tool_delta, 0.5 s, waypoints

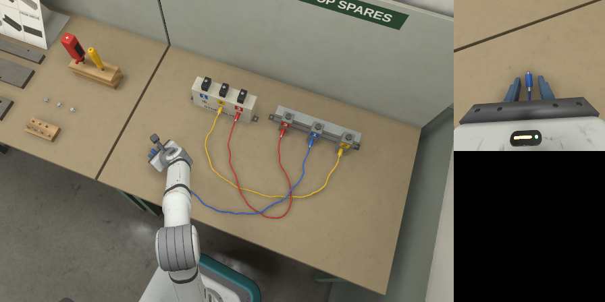R -273 1234 465, -52 75 41, 63 1 78, 36. Camera 1250, 0 93 36, 100 0 0

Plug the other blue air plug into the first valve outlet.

R500500500500500500464
